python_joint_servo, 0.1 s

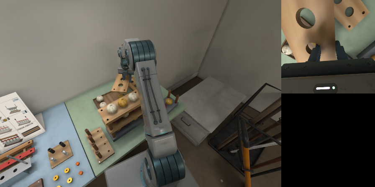R joints 9 45 2 76 -2 58 25, 670 -78 177, 0 0 -100, -51 -86 0, 35. Torso joints 559. Base. Camera -3 117 771, 62 -28 -73, -41 -91 0
arm.servo_j([0.150, 0.787, 0.037, 1.335, -0.028, 1.018, 0.430])
arm.gripper.move(0.035)
torso.move(0.559)
base.move(0.000, 0.000, 0.000)

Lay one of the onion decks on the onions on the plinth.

arm.servo_j([0.224, 0.747, 0.009, 1.389, -0.004, 1.003, 0.429])
arm.gripper.move(0.020)
